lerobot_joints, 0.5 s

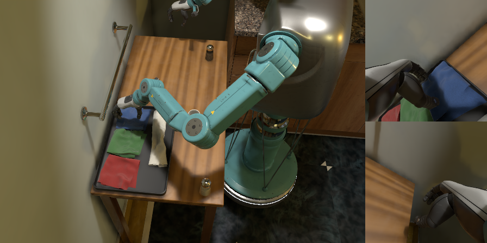R joints 99 46 -125 104 27 -52 101, 567 -258 122, 14 -2 -99, 98 -12 14, 45, tips 15 16 124, 21 77 125, 4 77 125. L joints 47 46 -58 92 23 -62 64, 563 305 58, 3 1 -100, -97 -26 -3, 61, tips 16 -9 124, 21 -85 125, 4 -86 125. Torso joints 303. Base. Camera 83 983 1107, 20 -56 -81, -94 -34 0
{"right_j1.pos": 99.3, "right_j2.pos": 46.4, "right_j3.pos": -124.7, "right_j4.pos": 104.0, "right_j5.pos": 26.6, "right_j6.pos": -51.7, "right_j7.pos": 100.6, "right_grip.pos": 47, "right_thumb_x.pos": 15.5, "right_thumb_y.pos": 16.4, "right_thumb_z.pos": 124.1, "right_index_x.pos": 20.8, "right_index_y.pos": 76.6, "right_index_z.pos": 125.2, "right_middle_x.pos": 4.2, "right_middle_y.pos": 77.0, "right_middle_z.pos": 125.3, "left_j1.pos": 47.3, "left_j2.pos": 46.3, "left_j3.pos": -58.4, "left_j4.pos": 92.0, "left_j5.pos": 23.1, "left_j6.pos": -62.5, "left_j7.pos": 63.5, "left_grip.pos": 64, "left_thumb_x.pos": 15.5, "left_thumb_y.pos": -9.5, "left_thumb_z.pos": 124.4, "left_index_x.pos": 21.3, "left_index_y.pos": -85.5, "left_index_z.pos": 125.5, "left_middle_x.pos": 4.2, "left_middle_y.pos": -85.6, "left_middle_z.pos": 125.5, "t1.pos": 303.4, "forward.pos": 0.0, "left.pos": 0.0, "turn_left.pos": 0.0}

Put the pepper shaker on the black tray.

{"right_j1.pos": 99.3, "right_j2.pos": 46.4, "right_j3.pos": -124.7, "right_j4.pos": 104.0, "right_j5.pos": 26.6, "right_j6.pos": -51.8, "right_j7.pos": 100.6, "right_grip.pos": 47, "right_thumb_x.pos": 15.6, "right_thumb_y.pos": 16.3, "right_thumb_z.pos": 124.1, "right_index_x.pos": 20.8, "right_index_y.pos": 76.0, "right_index_z.pos": 125.2, "right_middle_x.pos": 4.2, "right_middle_y.pos": 76.5, "right_middle_z.pos": 125.2, "left_j1.pos": 48.9, "left_j2.pos": 44.5, "left_j3.pos": -58.1, "left_j4.pos": 93.8, "left_j5.pos": 23.2, "left_j6.pos": -66.6, "left_j7.pos": 63.7, "left_grip.pos": 63, "left_thumb_x.pos": 14.5, "left_thumb_y.pos": -9.5, "left_thumb_z.pos": 124.4, "left_index_x.pos": 21.3, "left_index_y.pos": -84.1, "left_index_z.pos": 125.5, "left_middle_x.pos": 4.2, "left_middle_y.pos": -84.3, "left_middle_z.pos": 125.5, "t1.pos": 303.4, "forward.pos": -0.1, "left.pos": 0.0, "turn_left.pos": 0.0}
